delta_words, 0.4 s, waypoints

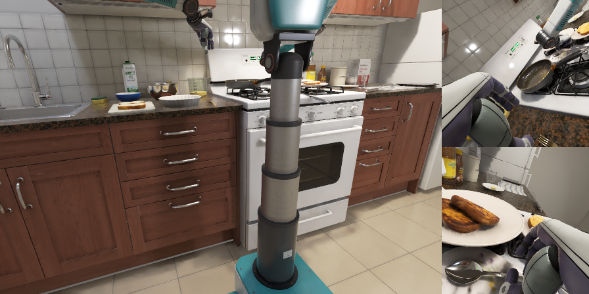R 402 99 1513, 16 91 38, 98 -18 -1, 7, tips 18 29 104, 18 66 105, 6 36 87, -9 31 78, -18 32 71. L -54 -93 1144, 11 95 29, -32 31 -89, 50, tips 15 -15 122, 21 -80 123, 4 -80 122, -12 -81 119, -28 -82 106. Camera 1075, -1 32 95, 100 3 0

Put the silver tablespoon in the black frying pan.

R right 12 down 48 away 1 open 1t500500500i500500500m500500500r500500499l501500500 L right 0 open 1t500500499i500500500m500500500r500500500l500500500
